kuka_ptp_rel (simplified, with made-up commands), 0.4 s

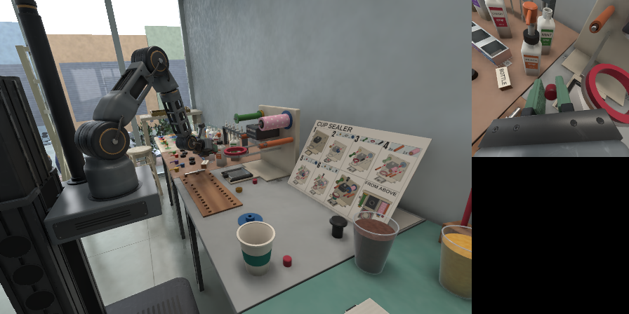R joints -32 38 128 2 -51 -22, 491 266 139, 78 46 -43, 61 -72 33, 21. Torso joints 510. Base. Camera 151 -766 452, 39 87 -32, 90 -43 -7

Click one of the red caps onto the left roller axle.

PTP_REL {A1 -1.89, A2 7.79, A3 -9.04, A4 10.20, A5 -14.40, A6 -6.53}
GRIP(11.2)
